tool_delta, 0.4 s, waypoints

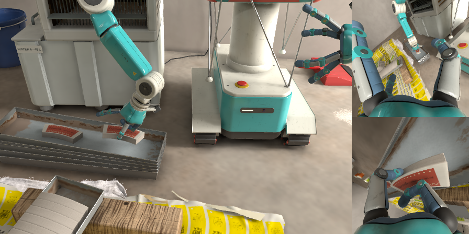R -180 637 875, -48 87 9, -19 0 -98, 43, tips 0 -28 122, -17 0 79, 0 28 124, -96 0 108. L 294 277 707, -88 25 41, 35 -23 91, 107, tips 0 60 123, 96 0 108, 0 -60 123, -96 0 108. Camera 767, 0 55 83, 100 0 0

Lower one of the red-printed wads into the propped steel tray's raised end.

R527551404488546475485t500512496i500500500m500485495r500500500 L449489580537495507477t500491500i500500500m500517500r500500500
